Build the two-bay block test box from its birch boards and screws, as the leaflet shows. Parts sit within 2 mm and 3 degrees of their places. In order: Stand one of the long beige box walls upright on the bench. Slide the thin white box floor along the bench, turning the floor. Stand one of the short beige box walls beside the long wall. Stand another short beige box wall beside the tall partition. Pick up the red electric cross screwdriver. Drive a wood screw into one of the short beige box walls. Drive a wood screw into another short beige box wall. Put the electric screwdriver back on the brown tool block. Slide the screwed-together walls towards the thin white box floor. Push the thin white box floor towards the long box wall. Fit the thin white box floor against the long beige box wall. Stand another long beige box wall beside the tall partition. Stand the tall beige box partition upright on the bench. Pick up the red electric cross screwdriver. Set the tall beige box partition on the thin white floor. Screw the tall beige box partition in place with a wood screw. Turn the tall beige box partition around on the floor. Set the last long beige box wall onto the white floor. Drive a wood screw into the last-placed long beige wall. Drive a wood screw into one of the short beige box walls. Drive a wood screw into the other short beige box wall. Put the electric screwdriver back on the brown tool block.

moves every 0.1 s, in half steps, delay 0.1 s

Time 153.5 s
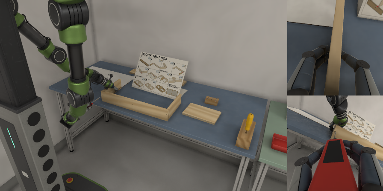C530 R401715582548504587577449460035t500474645i512526646m488526646e425636486 L439721652527576559589503455008t500513644i512488646m488488646e366621577

hold
hold
L495498496
L495500496
L496504498
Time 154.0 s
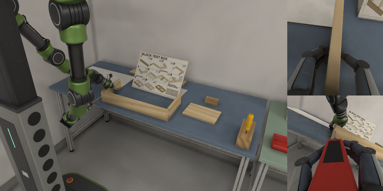C530 R401714582548505587577450460035t500474645i512526646m488526646e425636486 L439720652528576559589503455008t500513644i512487646m488488646e365622576

L496506498
L495508496
L495508496
hold
hold
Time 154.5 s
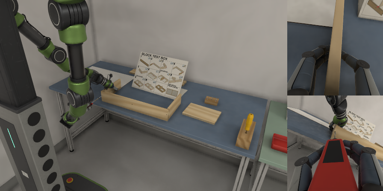C530 R401714581548504587577450460035t500474645i512526646m488526646e425636486 L439721652527576559589503455008t500512643i512487646m488488646e368619579

hold
hold
R501500503
hold
R502500505
R503500508
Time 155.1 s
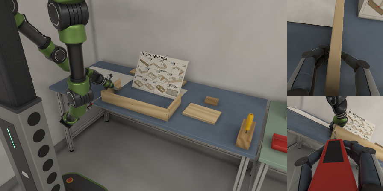C530 R401714582548504587577450460035t500474645i512526646m488526646e425636486 L439721652527576559589503455008t500512643i512487646m488488646e368619579

R502500510
R504500511
R504500511
R505500509
R507500510
